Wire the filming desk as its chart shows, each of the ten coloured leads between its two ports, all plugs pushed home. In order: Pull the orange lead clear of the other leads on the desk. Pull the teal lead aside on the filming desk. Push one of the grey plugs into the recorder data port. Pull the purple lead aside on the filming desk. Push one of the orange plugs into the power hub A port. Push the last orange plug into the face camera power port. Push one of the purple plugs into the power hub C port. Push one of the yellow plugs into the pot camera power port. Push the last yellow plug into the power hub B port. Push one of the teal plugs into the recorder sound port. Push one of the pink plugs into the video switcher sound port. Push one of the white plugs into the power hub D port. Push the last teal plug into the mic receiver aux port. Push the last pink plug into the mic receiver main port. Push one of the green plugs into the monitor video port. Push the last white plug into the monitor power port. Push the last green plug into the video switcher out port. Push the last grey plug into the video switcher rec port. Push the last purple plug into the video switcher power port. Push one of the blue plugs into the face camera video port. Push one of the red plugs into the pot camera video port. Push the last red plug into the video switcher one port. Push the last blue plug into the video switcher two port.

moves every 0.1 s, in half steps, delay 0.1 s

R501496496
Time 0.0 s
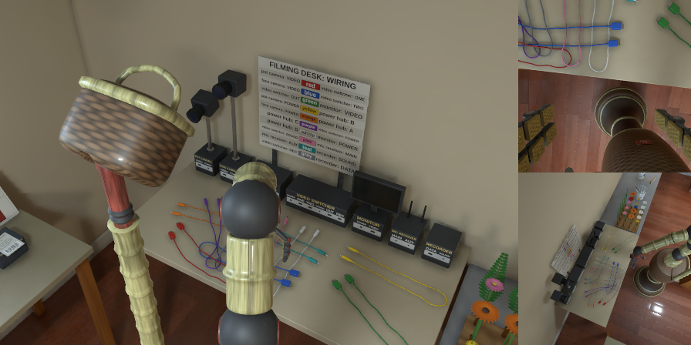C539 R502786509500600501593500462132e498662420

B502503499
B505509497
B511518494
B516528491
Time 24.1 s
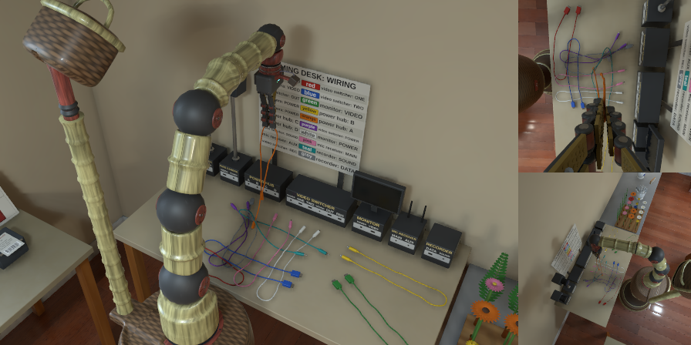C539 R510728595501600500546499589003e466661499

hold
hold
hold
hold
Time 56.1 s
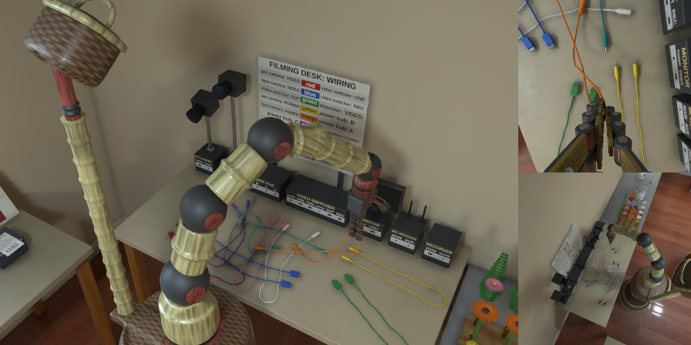C539 R583809549500600500568500573002e509683502

R537498478500506500500
R534496480500504500500
R534494480501504498500
R533494482499504497500
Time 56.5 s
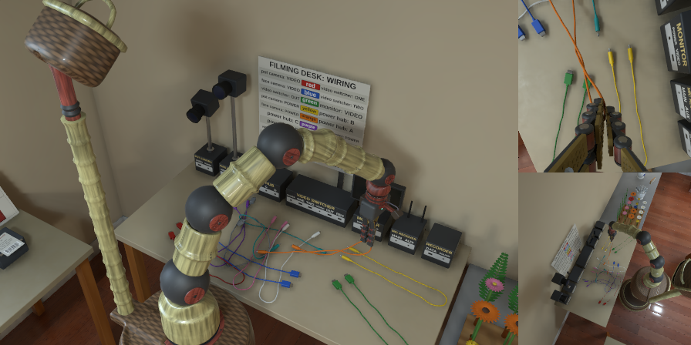C539 R591810545500600501570500571002e513686501

R532494481499506497500
R529494482
R526494485501504498500
R514494490
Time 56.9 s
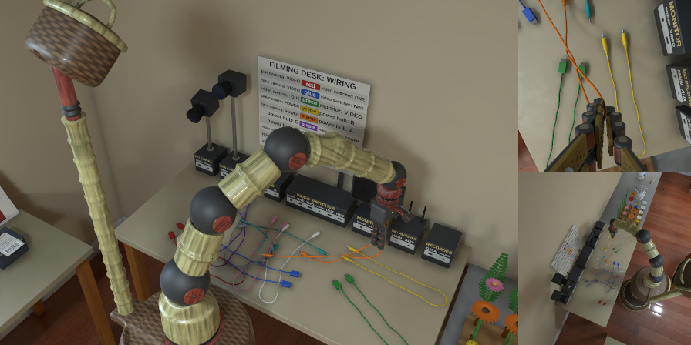C539 R599809541501600500573499568002e518688499

hold
hold
R496496501
hold
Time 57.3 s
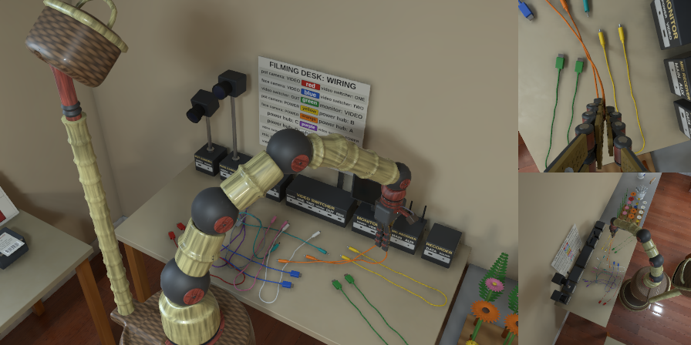C539 R600809540501600500574499568002e518688499

hold
R496496501
hold
R494496500
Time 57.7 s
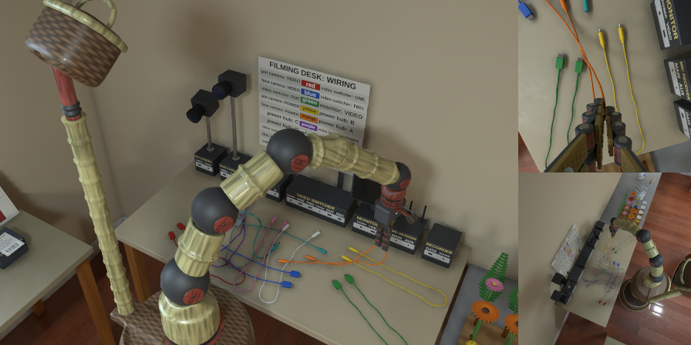C539 R600809540501600500574499568002e518688499

R496498501499500502500
hold
R498496499
hold
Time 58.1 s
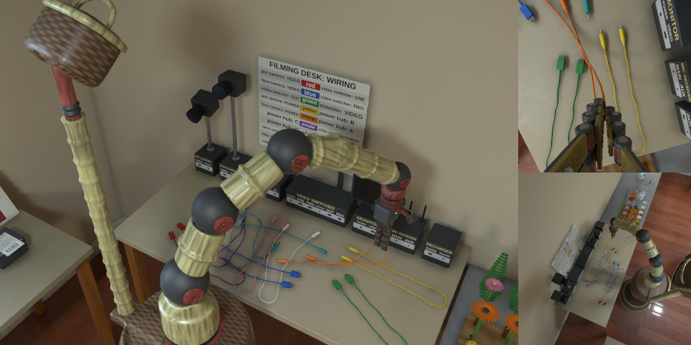C539 R600809541500600500574500568002e518688499

hold
hold
hold
R485478501
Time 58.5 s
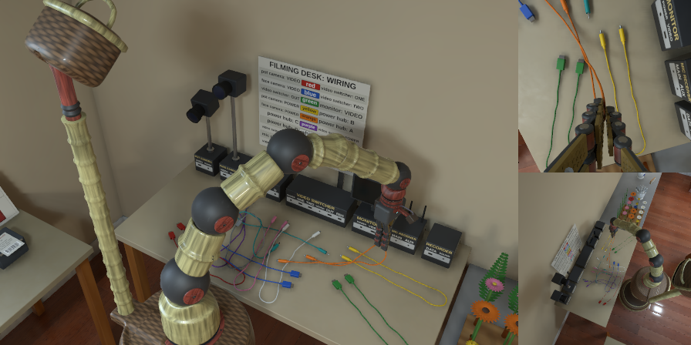C539 R600809540500600500574500568002e518688499

R469454505
R451426507
R439412507
R434402510
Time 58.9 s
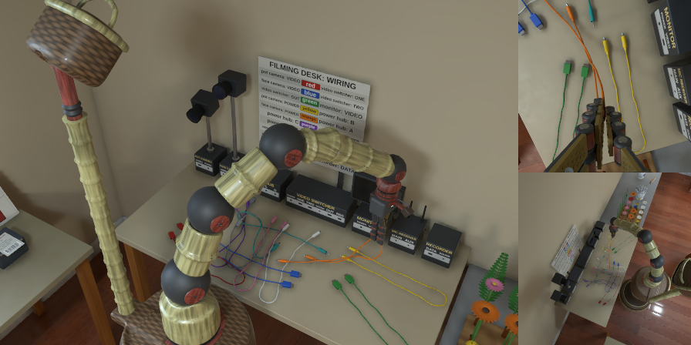C539 R594801542501600500574499568002e511682498

R433400512
R433400512
R434402510
R434400510
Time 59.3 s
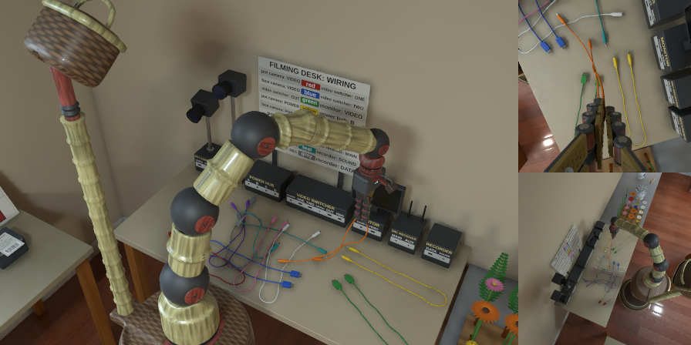C539 R578777544501600500574499568002e493669492

R431400511
R430400513
R432402515
R430404519499498502500
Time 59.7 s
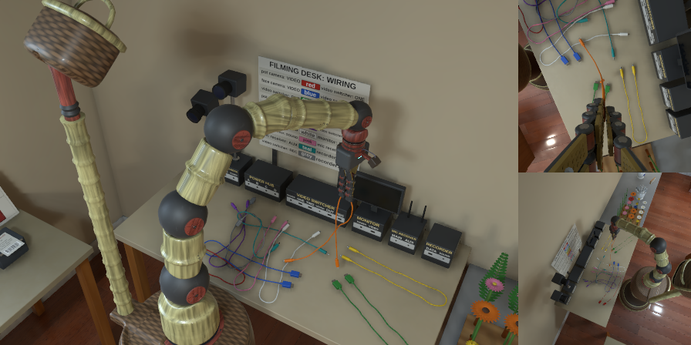C539 R564756547501600500574499568002e479662487

R429404523
R427406529499498502500
R427410535501496503500
R426414539501496503500
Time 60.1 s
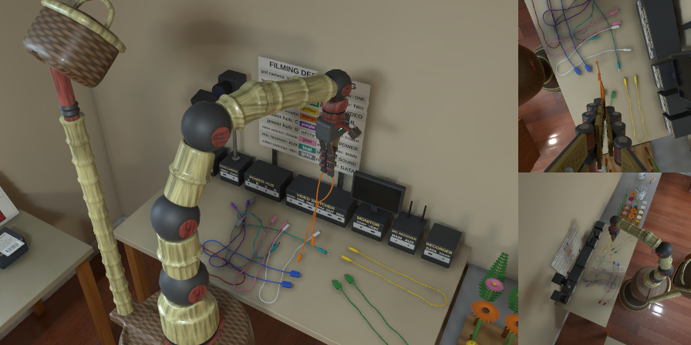C539 R551739552502600500573499569002e471659483

R427416543499496502500
R426420547499494502500
R424426553501494503500
R420434556501494503500
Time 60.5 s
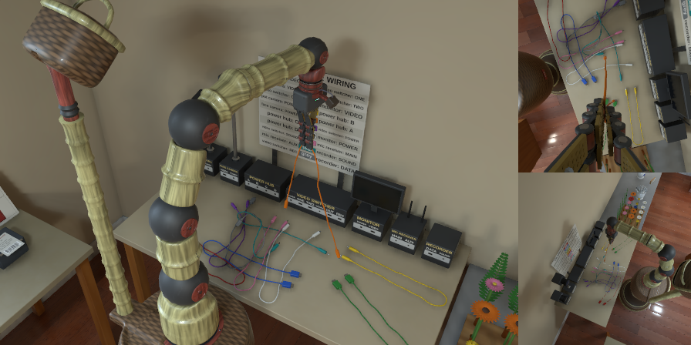C539 R535721562502600500570499571002e466658483

R419442562499494502500
R417452567499494502500
R415464571501494503500
R416476576501494503500
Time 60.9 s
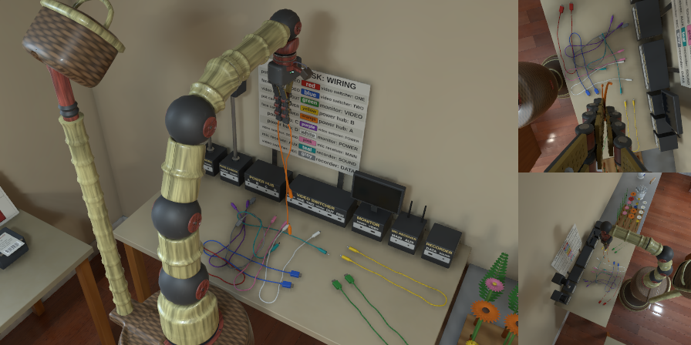C539 R515708578501600500567499575002e464658489

R415484577501494503500
R417496580501494503500
R419502581502492501500
R419506581502492501500
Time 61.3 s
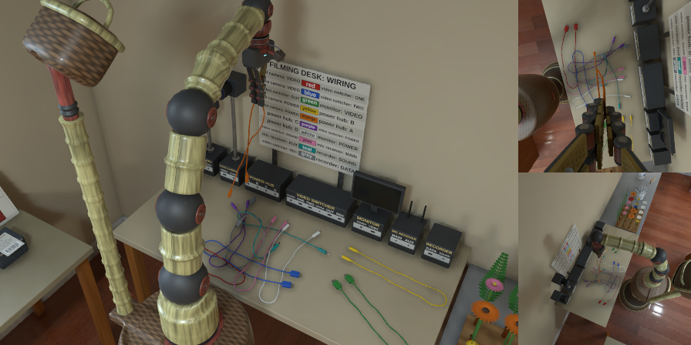C539 R497705596501600500563500577002e463661501

R419508581501494503500
R421508581501494503500
R421510581501494503500
R419510581502494501500
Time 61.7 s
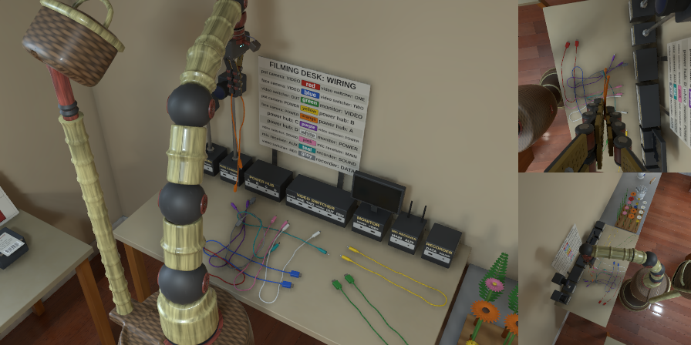C539 R479707615501600500559500581002e460667517

R419510579502494501500
R422516576502494501500
R430526572501494503500
R439538562501494503500
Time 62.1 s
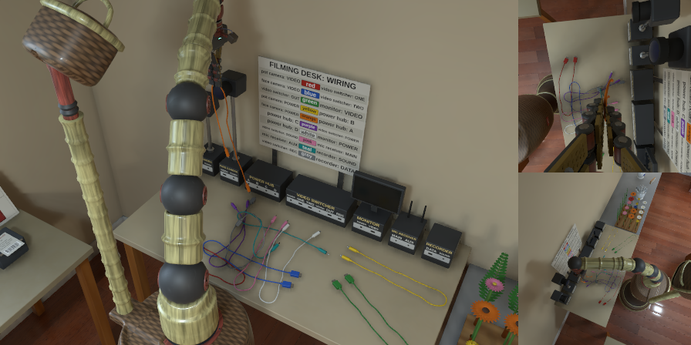C539 R462711633501600500555500583002e455678536

R451544551502494501500
R472528527
R491506503
hold
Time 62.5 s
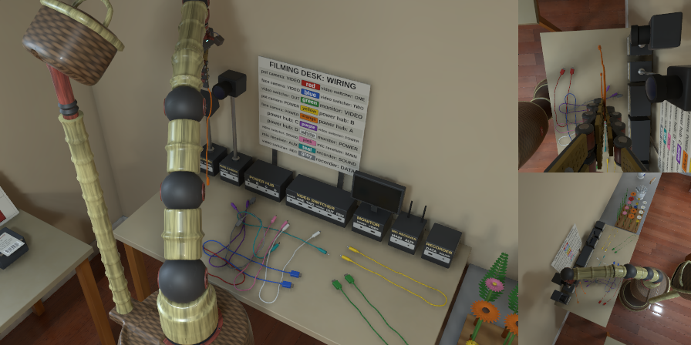C539 R454718643501600500553500585002e452684543

hold
hold
hold
R501502498
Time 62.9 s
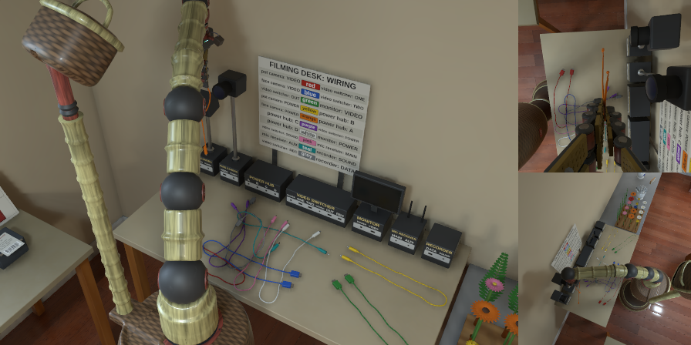C539 R454718642501600501553499585002e452684543

R502502494
hold
R503496492
hold
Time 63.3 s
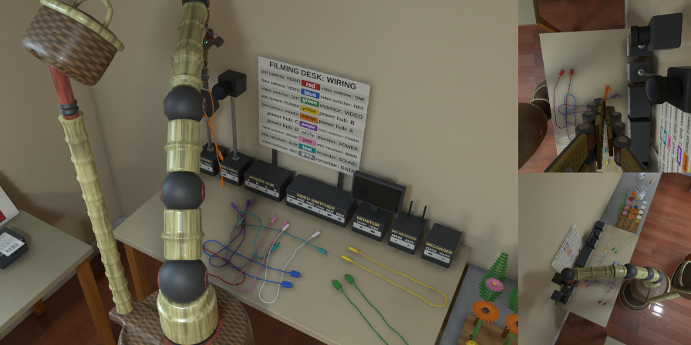C539 R454718642501600500553499585002e453683542

hold
hold
hold
R490524505502498501500
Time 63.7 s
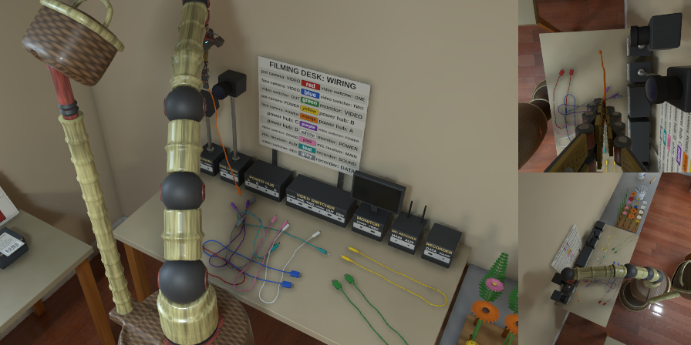C539 R454719643501600500553499585002e453684543

R479552518502496501500
R478568522500496500500
R482566517500496500500
R482564509
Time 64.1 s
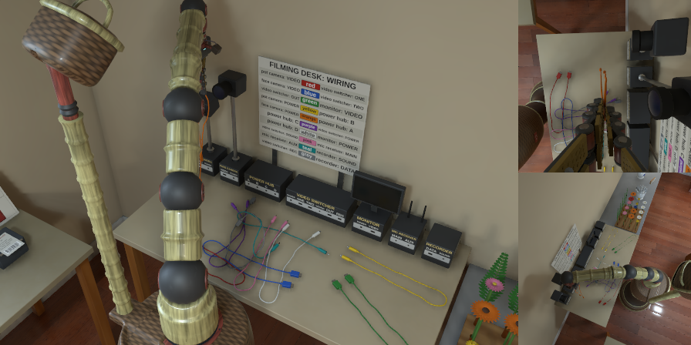C539 R450728647501600500551499586002e451686545

R479560499502496501500
R469562486502496501500
R458562474502496501500
R451560465
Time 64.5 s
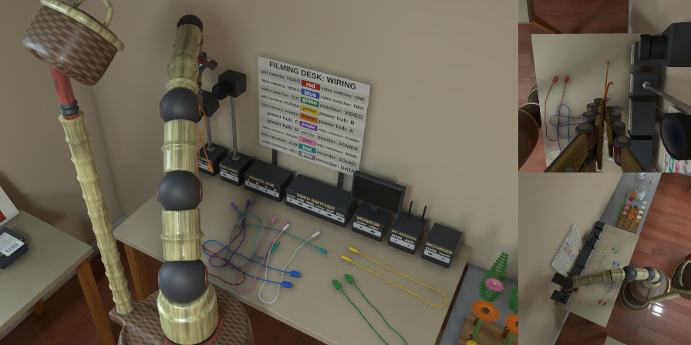C539 R444745648500600500548499588002e448684541

R450560460500498500500
R450560460500496500500
R450560460
R450558460499498502500
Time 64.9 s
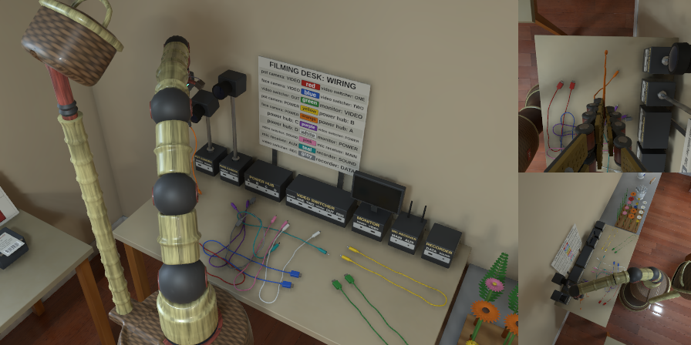C539 R434758641501600501546499589002e444681536

R452558459499496502500
R452558459
R452560459500498500500
R452562461
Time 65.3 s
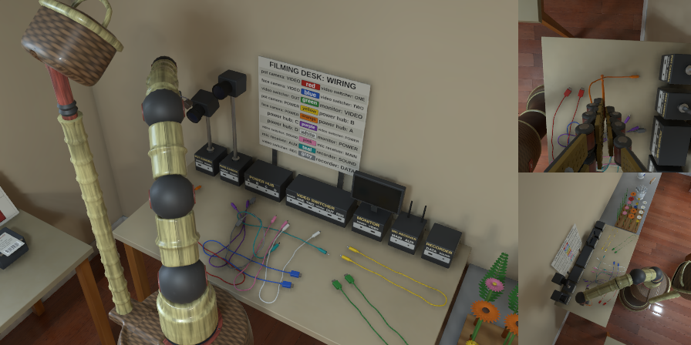C539 R421774632501600500544499590002e439679531

R453562463501498503500
R453564463501496503500
R456564462
R458566463500498500500
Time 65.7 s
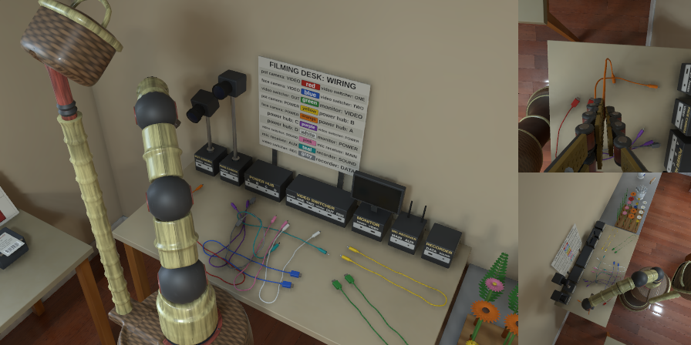C539 R410789625500600501543499590002e435681530

R458566463
R459568465500498500500
R459568465
R461568466501498503500
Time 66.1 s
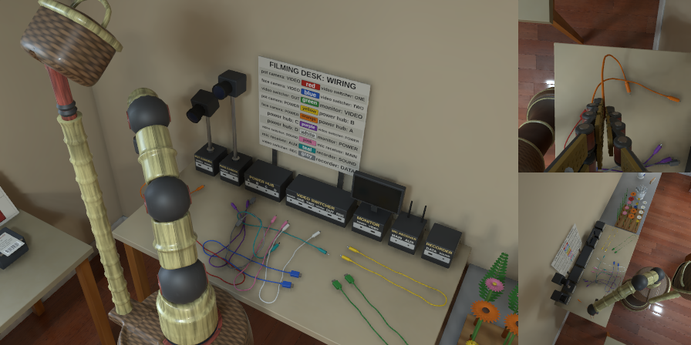C539 R401805618501600500542499591002e429685531

R461568466501496503500
R461568464
R459570465
R459570465500498500500
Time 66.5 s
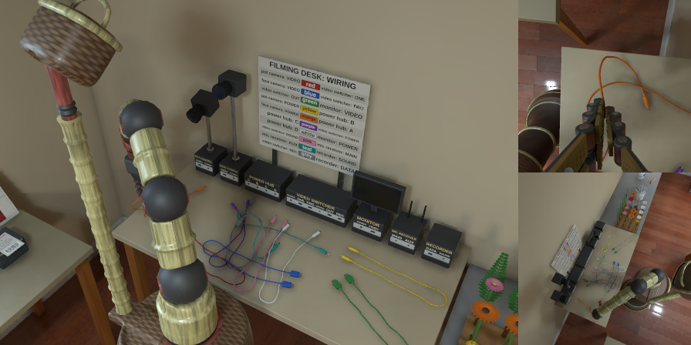C539 R393819612500600501540499592002e425688532

R461570466
R461568466
R463568467501498503500
R471562474
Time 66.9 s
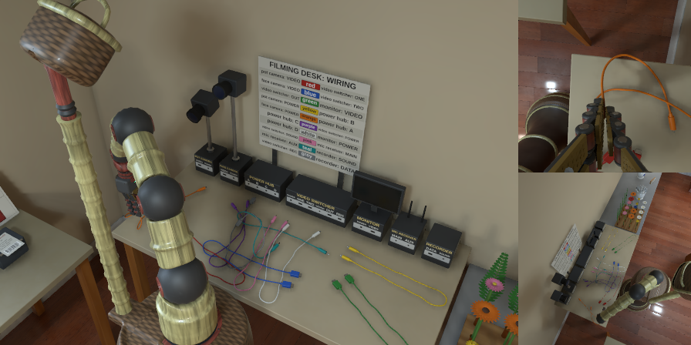C539 R383835606501600500539500592002e418696535

R483556482
R492546491
R499534497
R501516498
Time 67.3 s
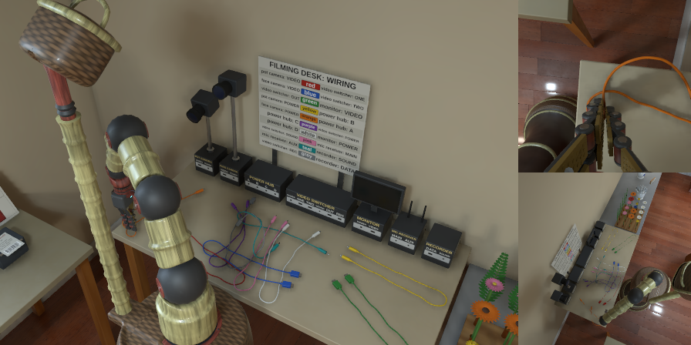C539 R378849602500600500538500592002e413704539

hold
hold
hold
R503500497
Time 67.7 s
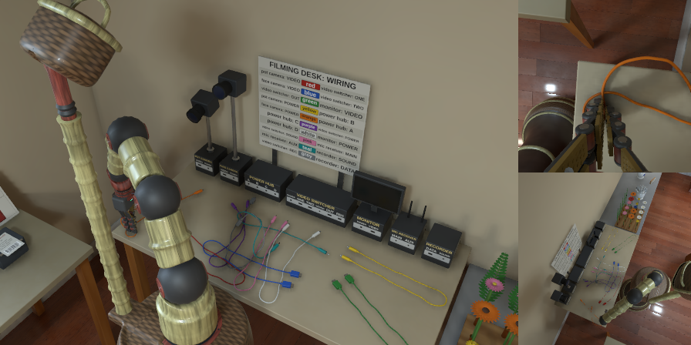C539 R378851602499600501538499592002e413704539

R503498499500500500521
R503498499
hold
hold
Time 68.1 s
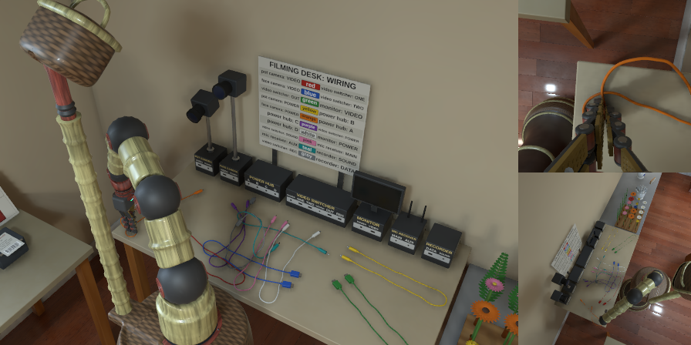C539 R379851603499600501538500592004e413704539

hold
hold
hold
hold
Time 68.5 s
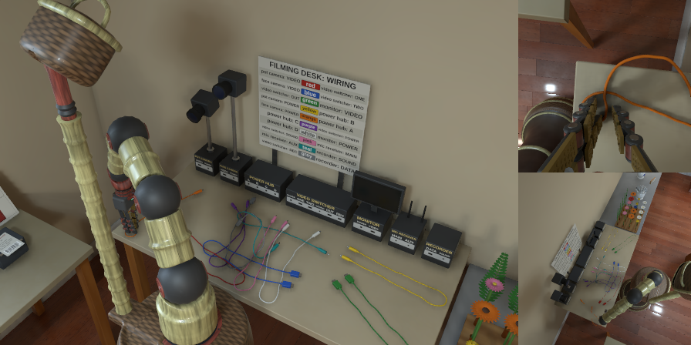C539 R379851603499600501538499592022e413704539

R502496494
R501478496
R501454496
R501428498
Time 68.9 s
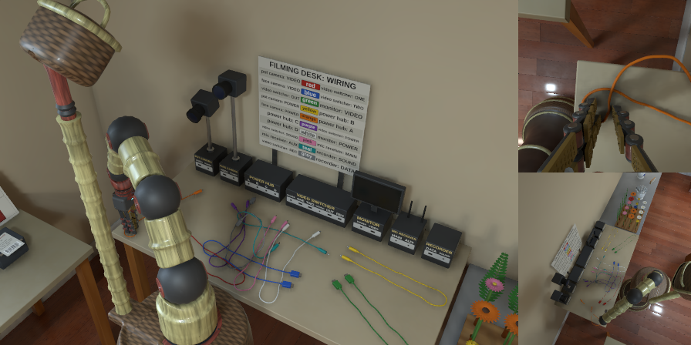C539 R379848603500600501538500592023e414701538

R503416497
R521416499
R544426502
R577450504498504499500
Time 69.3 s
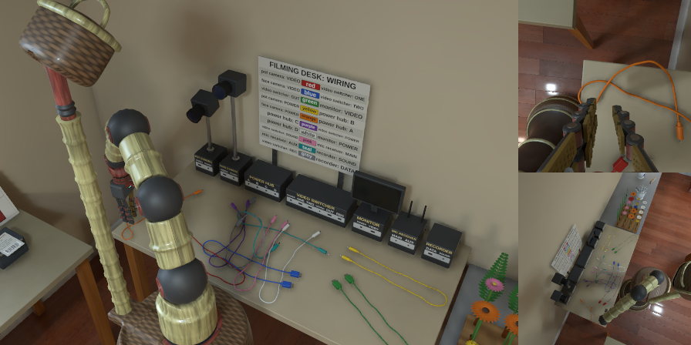C539 R382831603499600501538499592023e419691531

R603472507499506497500
R614484506
R614486506500504500500
R614488504500506500500
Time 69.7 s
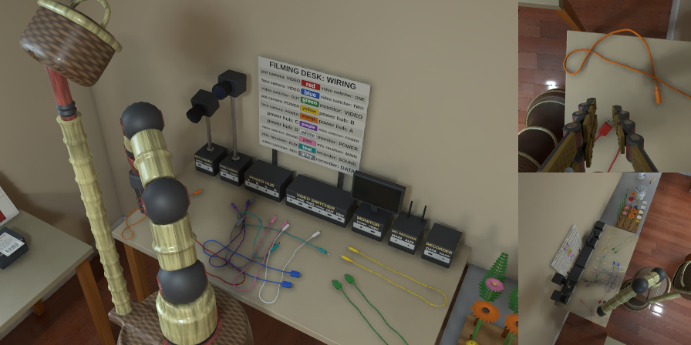C539 R404826604499600501541499591023e432686529

R616486505499506497500
R616484507499504497500
R614486506501504498500
R614486506501506498500
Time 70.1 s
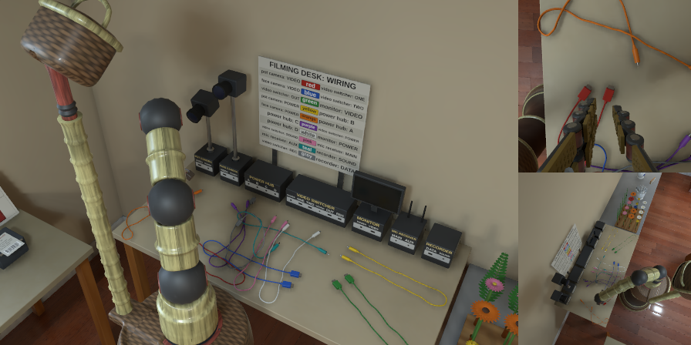C539 R426823605499600500544500590023e441684529

R616486507
R616486507501504496500
R616486507501506496500
R616486507501506498500
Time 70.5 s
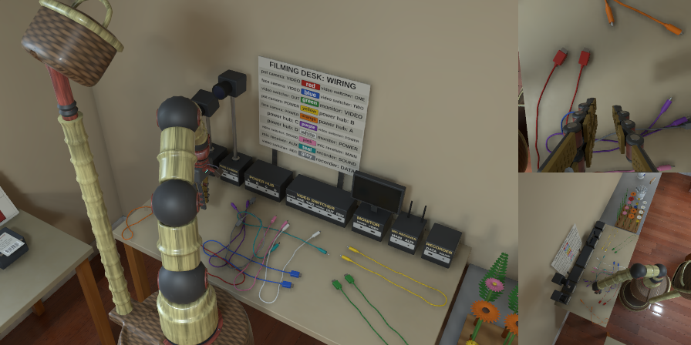C539 R454821607499600501548500588023e454682528

R613488508501504498500
R605496507499504497500
R591506505499504497500
R560518503
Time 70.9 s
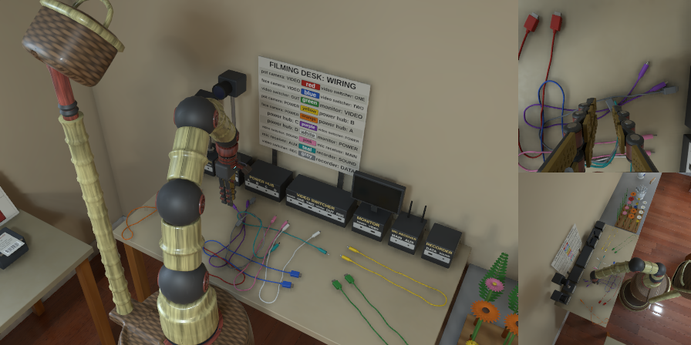C539 R476819608499600500551500586023e462683529

R528526499
R507516498
hold
hold
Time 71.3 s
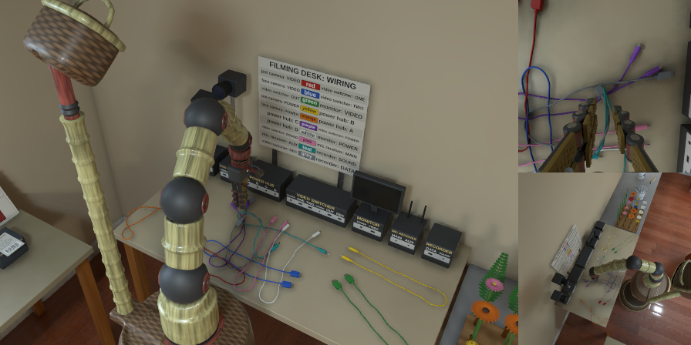C539 R484824609500600500552500586023e466686531

R501498496
hold
hold
R501496496
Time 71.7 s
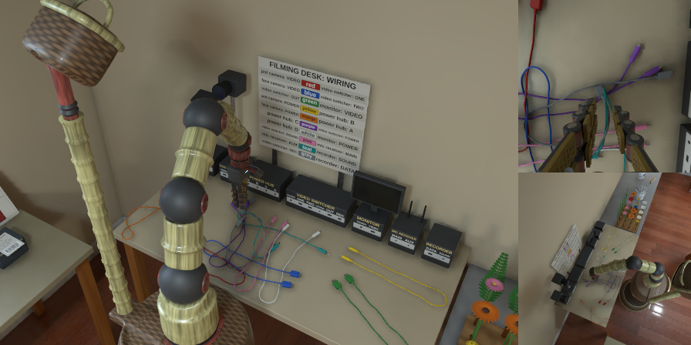C539 R484824609500600500552500586023e466686531

R501492496
hold
hold
hold
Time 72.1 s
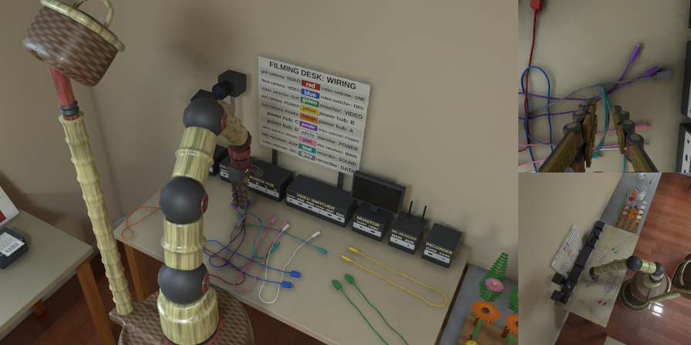C539 R484823609501600500552499586023e466686531

R501508498
R501520498
R501526498
R501524498
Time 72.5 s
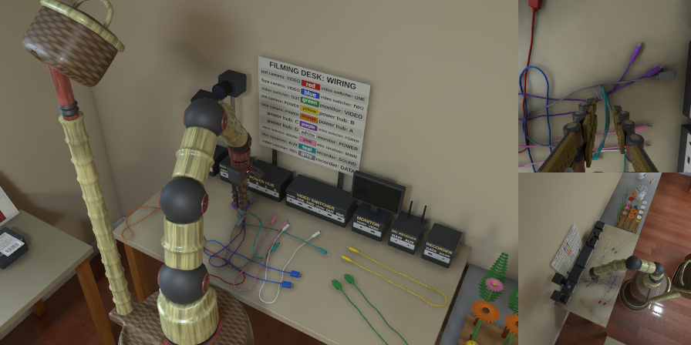C539 R484827609500600500552500586023e467688533

R501524498502502501500
R501524498
R501522498
R501518498
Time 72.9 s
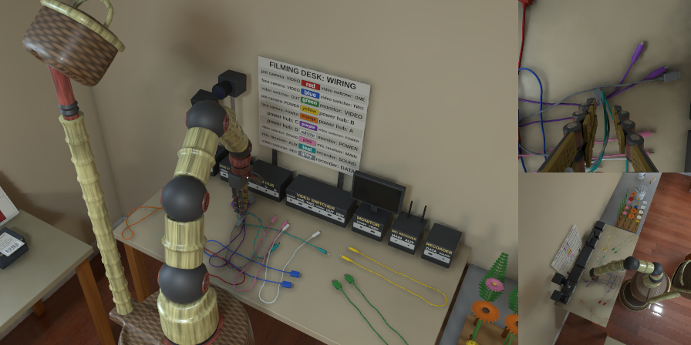C539 R484833609500600501552499585023e468691536

R501508498
hold
hold
R501498496500500500477
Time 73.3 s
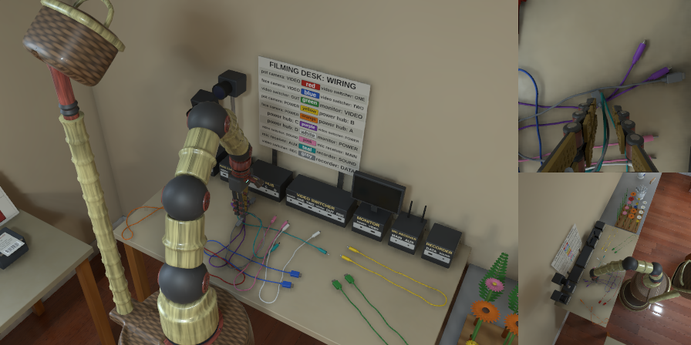C539 R484835609500600501552499585023e468692536

hold
hold
hold
hold
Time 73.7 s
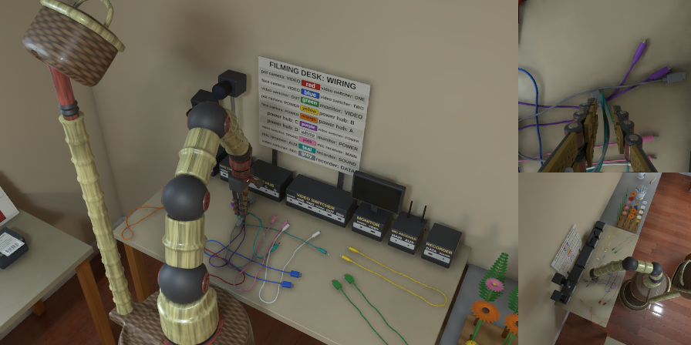C539 R484835609500600501552499585015e468692537

hold
hold
hold
hold
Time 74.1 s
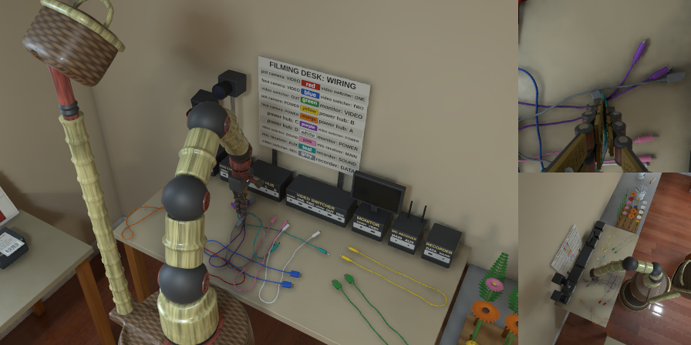C539 R484835609500600501552499585003e468692537

hold
R503482499
R504468499
R508462503
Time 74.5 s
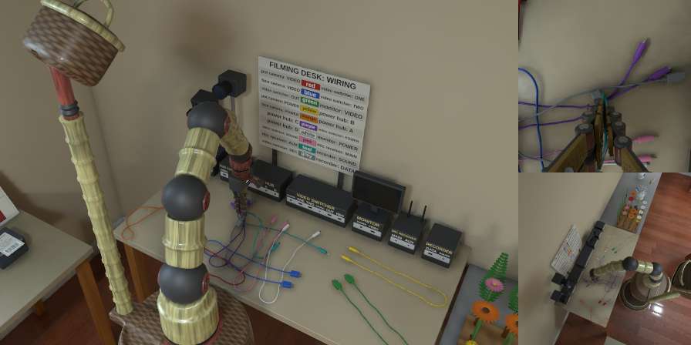C539 R484834610500600501552499585003e468691536

R511466504
R517476512
R522488516
R524496516
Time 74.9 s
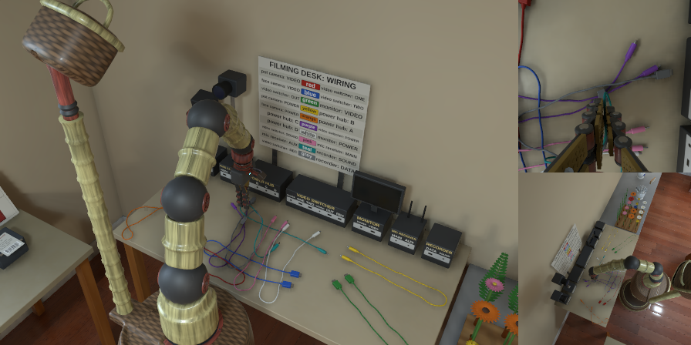C539 R487828612500600501552500585003e469690535

R520498515
R511498506
hold
hold
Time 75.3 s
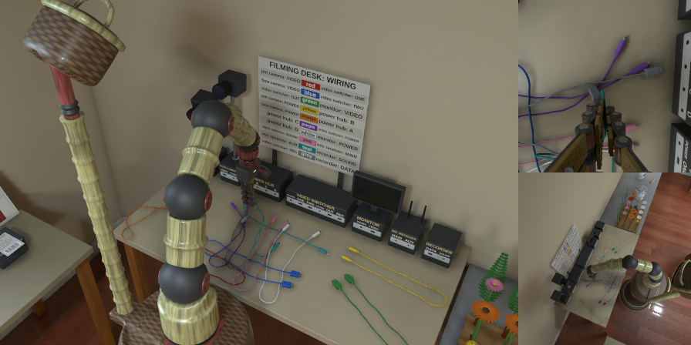C539 R491828615500600500552500585003e470691536

hold
hold
hold
R487506506
